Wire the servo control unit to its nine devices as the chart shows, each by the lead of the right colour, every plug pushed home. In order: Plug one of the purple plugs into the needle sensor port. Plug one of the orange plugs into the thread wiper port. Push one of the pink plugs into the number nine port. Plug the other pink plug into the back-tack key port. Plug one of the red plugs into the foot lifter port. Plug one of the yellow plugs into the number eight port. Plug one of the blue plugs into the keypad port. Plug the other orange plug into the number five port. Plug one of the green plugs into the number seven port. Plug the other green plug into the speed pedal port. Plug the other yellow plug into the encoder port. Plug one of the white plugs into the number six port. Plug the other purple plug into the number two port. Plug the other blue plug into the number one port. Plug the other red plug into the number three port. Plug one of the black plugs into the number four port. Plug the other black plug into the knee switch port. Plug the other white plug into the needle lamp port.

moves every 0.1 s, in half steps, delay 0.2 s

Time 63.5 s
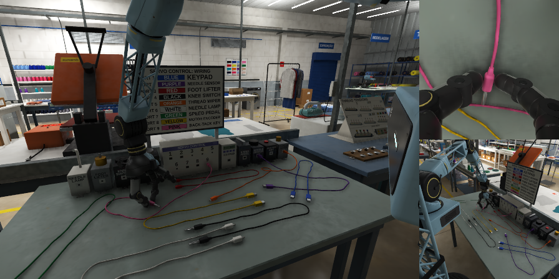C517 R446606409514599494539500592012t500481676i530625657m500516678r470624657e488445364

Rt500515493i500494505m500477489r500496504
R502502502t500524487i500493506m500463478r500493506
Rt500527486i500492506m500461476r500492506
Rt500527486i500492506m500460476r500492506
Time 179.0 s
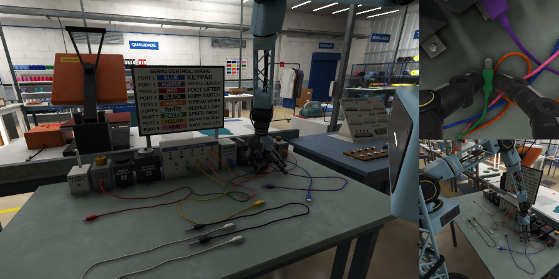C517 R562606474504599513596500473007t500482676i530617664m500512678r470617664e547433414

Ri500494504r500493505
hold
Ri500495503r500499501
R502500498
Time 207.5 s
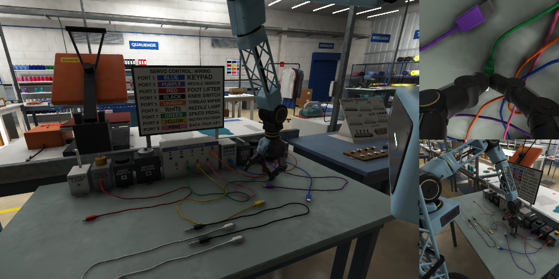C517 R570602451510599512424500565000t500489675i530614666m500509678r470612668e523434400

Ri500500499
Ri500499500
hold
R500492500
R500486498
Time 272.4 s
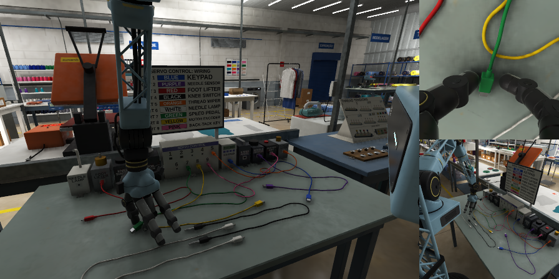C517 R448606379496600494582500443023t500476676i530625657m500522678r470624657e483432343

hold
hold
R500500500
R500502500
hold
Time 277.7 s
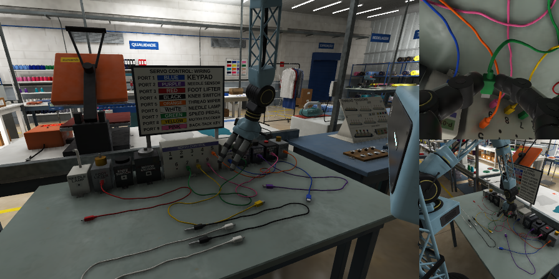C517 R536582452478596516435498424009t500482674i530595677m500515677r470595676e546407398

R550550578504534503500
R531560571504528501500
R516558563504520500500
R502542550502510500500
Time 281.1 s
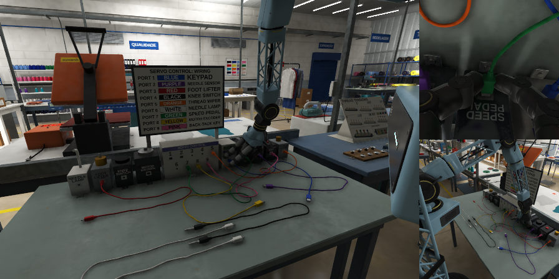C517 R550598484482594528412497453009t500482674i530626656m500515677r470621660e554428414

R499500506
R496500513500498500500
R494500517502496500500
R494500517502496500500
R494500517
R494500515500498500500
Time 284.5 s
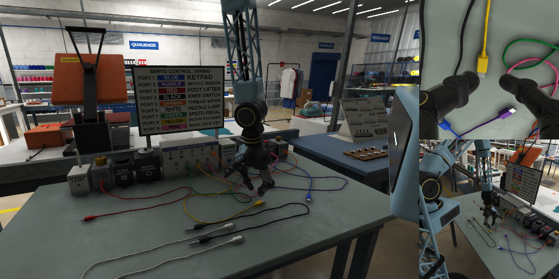C517 R542594406513599510442500582023t500476676i530625657m500523678r470625657e519411382

R502510498500496500500
R505520495500494500500
R507530493500492500500
R507536495500490500500
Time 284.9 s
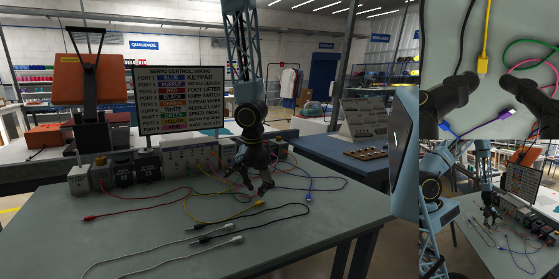C517 R542595406513599510441500580023t500476676i530625657m500523678r470625657e518413383

R505538495
R504536498
R502528498
R500518500
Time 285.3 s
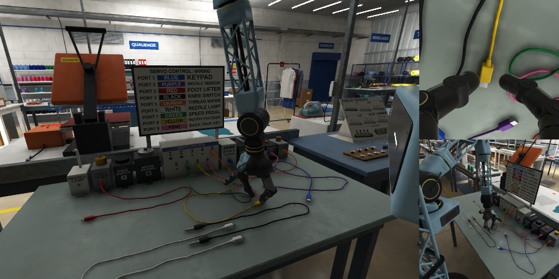C517 R544602405512599510437500577023t500476676i530625657m500523678r470625657e515420384

R498508500500498502500
hold
Rt500499501
hold
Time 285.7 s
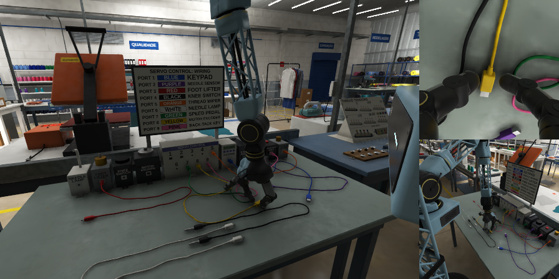C517 R544605405512599510436500577023t500476675i530625657m500523678r470625657e513424386

hold
hold
R500502500
Rt500498501
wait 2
R500500500t500503500m500497500
Rt500505500m500495500
hold
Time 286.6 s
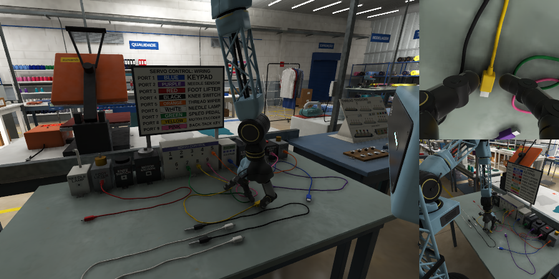C517 R544605405512599510436500577023t500476676i530625657m500523678r470625657e514423386

Rt500505500m500495500
Rt500505500m500495500
Rt500505500m500499500
Rt500509496i500498501m500485494r500497503
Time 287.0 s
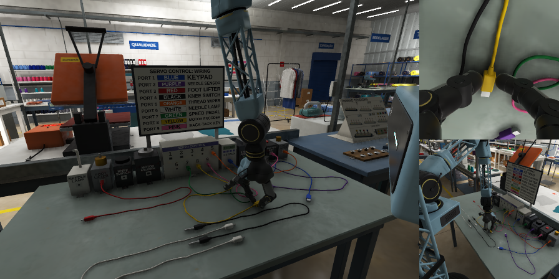C517 R544605405512599510436500577013t500481676i530625657m500517678r470625657e514423386

Rt500519491i500495504m500470485r500493506
Rt500526486i500493506m500459476r500493506
Ri500492506r500492506
Rt500526487i500492506m500460477r500492506
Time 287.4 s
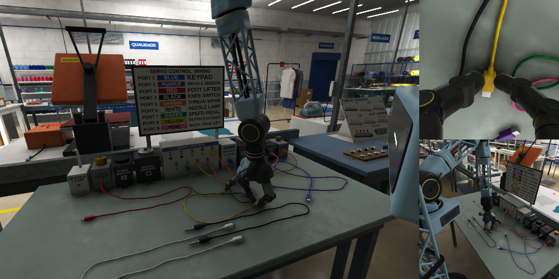C517 R544605405512599510436500577009t500483675i530620660m500515678r470619661e513424386

Ri500492506r500492506
Ri500492505r500492505
Ri500492505r500492505
Ri500492505r500492505
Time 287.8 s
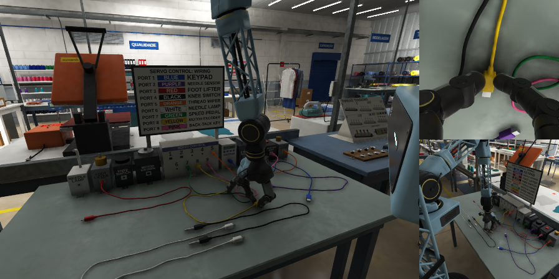C517 R544605405511599510436499577008t500483675i530611668m500515677r470610668e513424386

Ri500492505r500492505
R500496500i500492505r500492504
R498484500
R496468500
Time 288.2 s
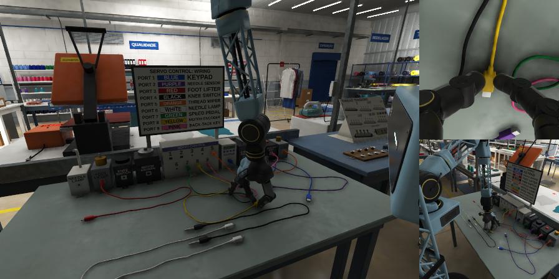C517 R544605405511599510436499577008t500483675i530602673m500515677r470602673e513424386

R484448504500496500500i500499500r500497501
R469434508500490500500
R439434514500480498500
R414444521500472498500i500498500
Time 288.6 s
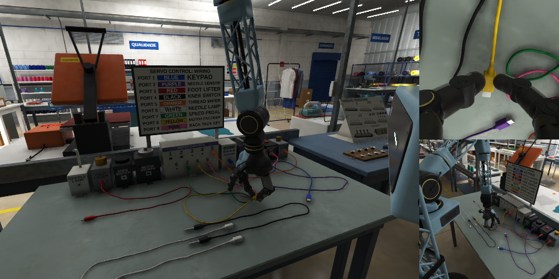C517 R542597405511599511435499576008t500483675i530598676m500515677r470596676e516417384

R396464525500464500500
R389480528500460500500i500497501
R387494530500458500500
R385498528500456500500e497510508
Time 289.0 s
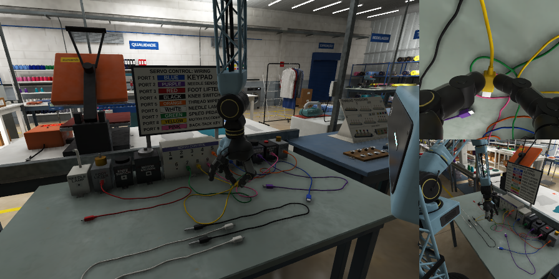C517 R521587410509599513418500557008t500483675i530595676m500515677r470595676e518405376

R387502528500452500500e500516516
R387500528500452502500e502520520
R387502528500452502500e503524526
R387502528502452502500e506528532
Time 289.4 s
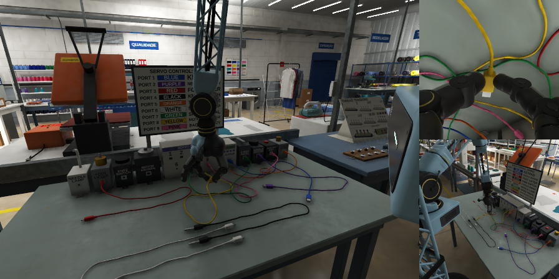C517 R497587416504599515403500526008t500483675i530594676m500515677r470595676e518409378

R387502530502452502500e506532535
R389502528500454502500e507538537
R387502530500456502500
R387506532500458502500
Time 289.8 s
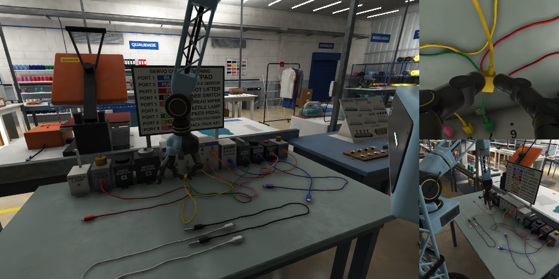C517 R473588422499599516400500492008t500483675i530594676m500515677r470595676e519416386

R390512536500460502500
R398520541500464502500
R413530545500472504500
R431536549502480504500
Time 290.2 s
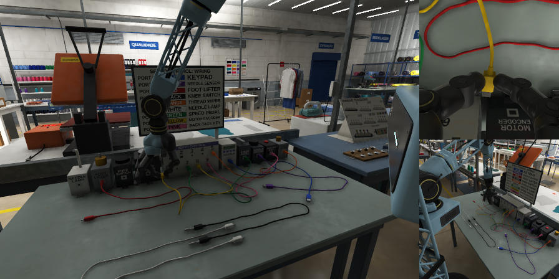C517 R452590428495599514406500466008t500483675i530594676m500515677r470595676e519425392

R455530544
R472518536
R489506522500500502500
hold
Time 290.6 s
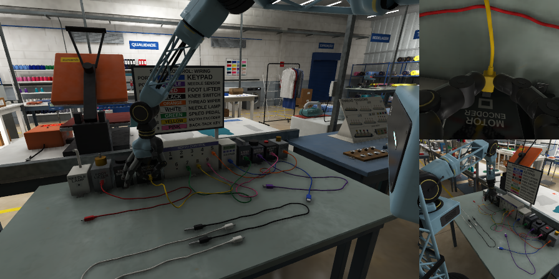C517 R439596438493599514411500455008t500483675i530594676m500515677r470595676e517443399

hold
hold
hold
hold
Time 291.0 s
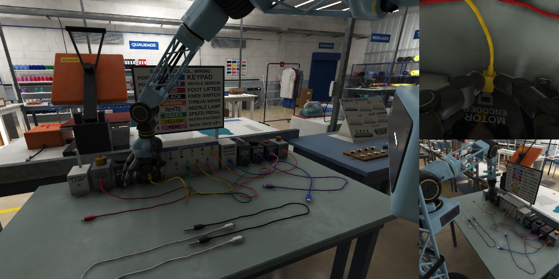C517 R438596439492599514411499455008t500483675i530594676m500515677r470595676e518444400

hold
hold
Ri500505498r500506498
Ri500516491r500516491
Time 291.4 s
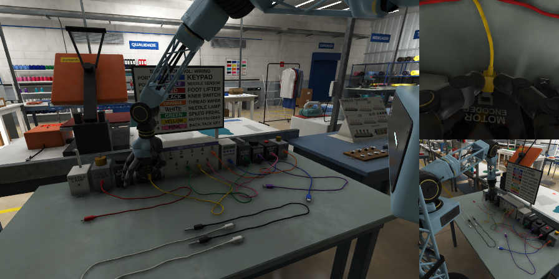C517 R438596439492599514411499455008t500483675i530594676m500515677r470595676e518444400

Ri500516491r500516491
Ri500516490r500516490
Ri500515489r500515489
Ri500513491r500514489
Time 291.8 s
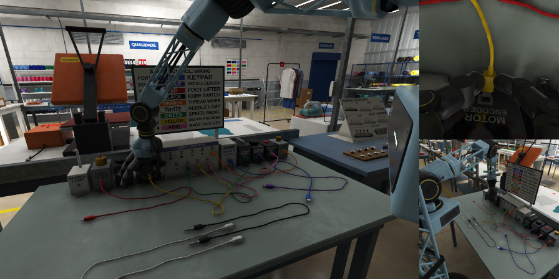C517 R438596439492599514411499455008t500483675i530608669m500515677r470610668e518444400

Ri500509493
Ri500506495
hold
hold
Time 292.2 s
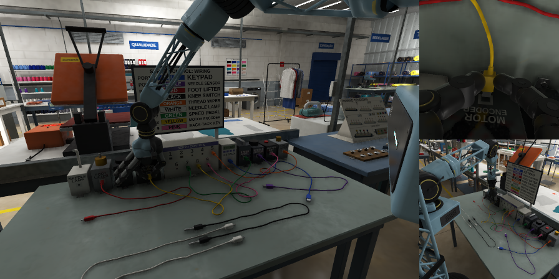C517 R438596439492599514411499455008t500483675i530623658m500515677r470625656e518444400

R499500504500500498500
R495500511500502496500
R492500515500502496500
R492500517
R496500513
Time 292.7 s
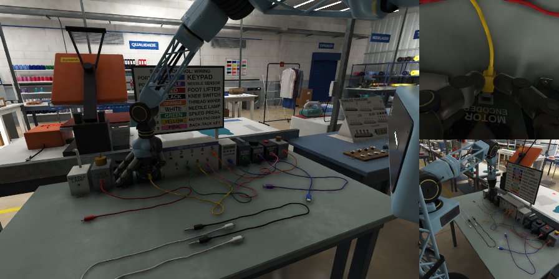C517 R438596440493599514410500455008t500483675i530623659m500515677r470626656e517445400

R499500508
hold
hold
hold
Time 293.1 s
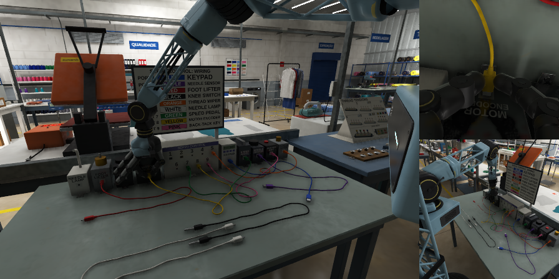C517 R437596442495599513410501456008t500483675i530623659m500515677r470626656e517447400

R497500510502498500500
R496500515504494501500
R494500519504492501500
R494498519504492501500
R494500517
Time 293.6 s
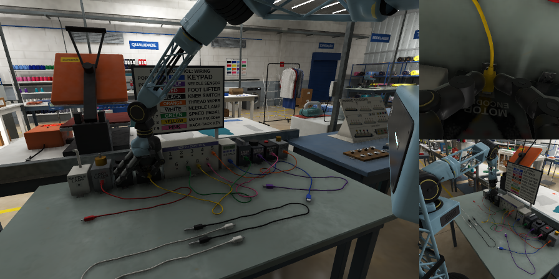C517 R437597443494599514412501453008t500483675i530623659m500515677r470626656e517447401

R496502515502498502500
R497500510
hold
Rt500520491i500504496m500469484
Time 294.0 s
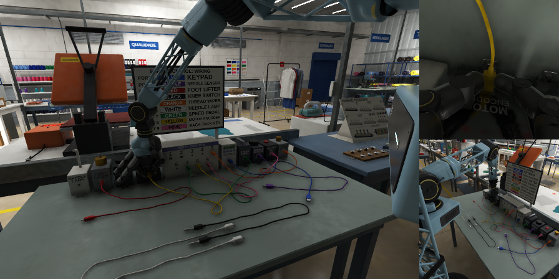C517 R436597444493599515413502451008t500483675i530623659m500515677r470626656e517448401

R500496502t500507497i500501499m500489496
R503490494t500499500i500501500m500500501
R508476481m500501500
R514464464500504500500t500499500i500501499
R520456447500514500500t500498500m500502499
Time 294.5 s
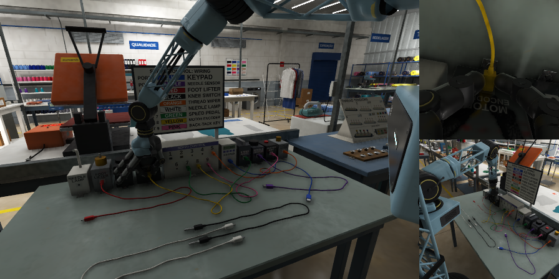C517 R437595444493599515413501451010t500483675i530622659m500517679r470626656e517444400

R526458432500524500500t500493500i500501499m500506500r500499501
R542462418500536500500i500501499
R561470410498546500500t500495501
R582482413498554500500m500502500
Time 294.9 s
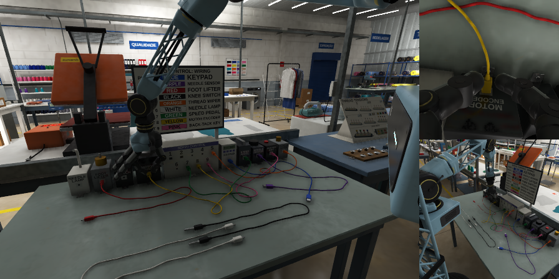C517 R441587432494598517407501462017t500479675i530623658m500519678r470626656e515428390

R593492422498558498500i500501499
R600498427498562498500
R600502431498564500500
R601502433498564500500e490464449
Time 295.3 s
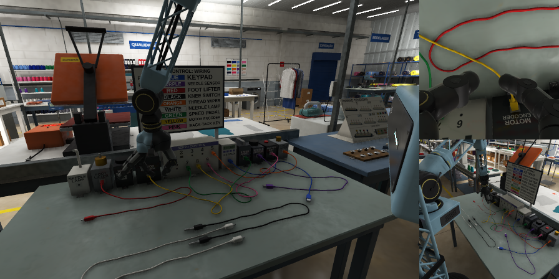C517 R459583415500598517400500501023t500476676i530624657m500522678r470625657e511413375

R601502435498564498500e492468455
R603502435498562498500e490472455
R602504431498562498500e491476457
R602504431498560500500e491482461
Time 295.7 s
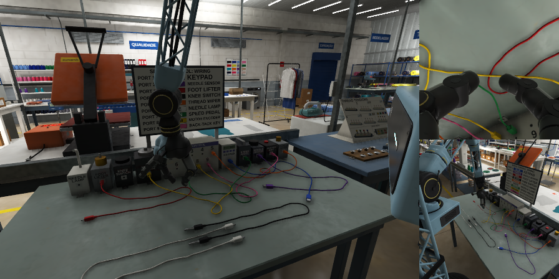C517 R480583401506599515411499546023t500476676i530625657m500522678r470625657e508406364

R601508433498554500500
R593520440498546500500
R578532446498538498500
R558544461498528498500
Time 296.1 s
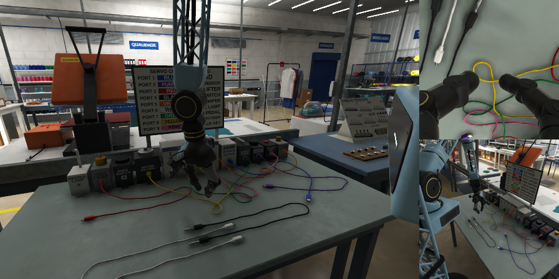C517 R499584389511599512434498575023t500476676i530625657m500522678r470625657e507403357

R539550473500516498500
R522546483500508500500
R513536488
R505520495
